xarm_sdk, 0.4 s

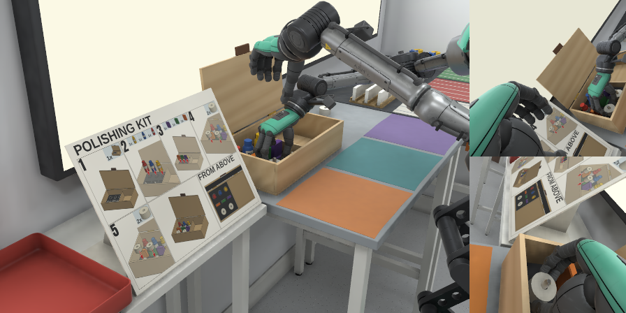R 569 -85 858, 4 18 -98, 77 61 15, 33, tips 16 22 124, 24 71 125, 6 69 125, -10 43 56, -22 42 51. L 538 168 1140, 17 -32 -93, -42 83 -36, 51, tips 15 -14 125, 21 -80 125, 4 -80 125, -12 -81 122, -28 -83 110. Base. Camera 442 1134 1439, 17 -89 -42, -98 -19 0
right.set_servo_cartesian([569.2, -85.1, 858.1, 171.4, -6.7, 129.4])
right.set_gripper_position(293)
right.move_thumb(15.6, 22.0, 124.5)
right.move_index(24.1, 71.2, 124.8)
right.move_middle(5.9, 69.0, 124.5)
right.move_ring(-10.2, 43.0, 56.0)
right.move_little(-21.8, 41.6, 50.7)
left.set_servo_cartesian([538.0, 168.5, 1140.4, -158.6, 0.2, -153.1])
left.set_gripper_position(455)
left.move_thumb(14.8, -13.8, 124.6)
left.move_index(20.9, -80.1, 125.2)
left.move_middle(4.1, -80.3, 125.3)
left.move_ring(-12.4, -80.7, 121.7)
left.move_little(-27.6, -82.6, 109.6)
base.move(0.0, 0.0, 0.0)

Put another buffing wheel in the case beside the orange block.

right.set_servo_cartesian([568.5, -85.3, 851.3, 171.4, -6.7, 129.4])
right.set_gripper_position(164)
right.move_thumb(15.6, 34.0, 122.5)
right.move_index(23.1, 64.6, 123.4)
right.move_middle(5.9, 65.3, 123.8)
right.move_ring(-10.4, 43.3, 55.9)
right.move_little(-21.3, 41.4, 51.0)
left.set_servo_cartesian([538.0, 168.3, 1140.4, -158.6, 0.2, -153.1])
left.set_gripper_position(459)
left.move_thumb(14.9, -13.5, 124.6)
left.move_index(20.9, -80.3, 125.2)
left.move_middle(4.1, -80.4, 125.3)
left.move_ring(-12.4, -80.9, 121.7)
left.move_little(-27.6, -82.8, 109.5)
base.move(0.0, 0.1, 0.0)
